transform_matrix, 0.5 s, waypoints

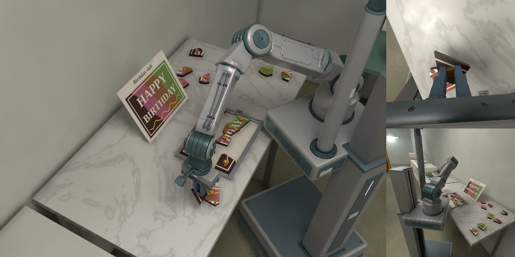R -16 589 81, 0 0 -100, 89 46 0, 12. Base. Camera -635 915 1124, 61 -30 -73, -44 -90 0
matrix: -0.463 0.886 -0.003 -0.016 0.886 0.463 0.000 0.589 0.001 -0.003 -1.000 0.081; gripper: 0.012
base: 0.000 0.000 0.000

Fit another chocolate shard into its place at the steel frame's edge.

matrix: -0.835 0.550 0.004 0.118 0.550 0.835 0.001 0.522 -0.003 0.003 -1.000 0.081; gripper: 0.011
